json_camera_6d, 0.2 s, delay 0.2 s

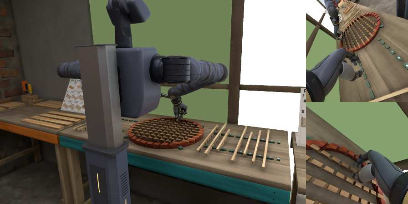R 166 111 1422, 2 97 24, 50 -22 84, 22, tips 14 28 124, 24 64 125, 6 65 125, -10 41 62, -21 38 56. L -249 11 1523, 5 97 23, -86 -8 50, 24, tips 14 -27 124, 24 -66 126, 6 -66 125, -9 -40 66, -22 -39 59. Base. Camera 1269, -4 -97 -23
{"right": {"position": [0.166, 0.111, 1.422], "rotation": [-0.868, -0.104, 0.486, 0.496, -0.219, 0.840], "gripper": 0.022, "thumb": [0.014, 0.028, 0.124], "index": [0.024, 0.064, 0.125], "middle": [0.006, 0.065, 0.125], "ring": [-0.010, 0.041, 0.062], "little": [-0.021, 0.038, 0.056]}, "left": {"position": [-0.249, 0.011, 1.523], "rotation": [-0.504, 0.223, -0.834, -0.862, -0.079, 0.500], "gripper": 0.024, "thumb": [0.014, -0.027, 0.124], "index": [0.024, -0.066, 0.126], "middle": [0.006, -0.066, 0.125], "ring": [-0.009, -0.040, 0.066], "little": [-0.022, -0.039, 0.059]}, "base": [0.000, 0.000, 0.000]}

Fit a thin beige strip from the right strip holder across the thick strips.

{"right": {"position": [0.196, 0.097, 1.366], "rotation": [-0.982, -0.022, 0.188, 0.188, -0.227, 0.956], "gripper": 0.023, "thumb": [0.015, 0.028, 0.124], "index": [0.024, 0.065, 0.125], "middle": [0.006, 0.065, 0.125], "ring": [-0.010, 0.040, 0.066], "little": [-0.021, 0.038, 0.058]}, "left": {"position": [-0.249, 0.012, 1.523], "rotation": [-0.504, 0.224, -0.834, -0.862, -0.079, 0.500], "gripper": 0.024, "thumb": [0.015, -0.027, 0.124], "index": [0.024, -0.067, 0.126], "middle": [0.006, -0.066, 0.125], "ring": [-0.009, -0.040, 0.066], "little": [-0.021, -0.039, 0.059]}, "base": [0.000, 0.000, 0.000]}
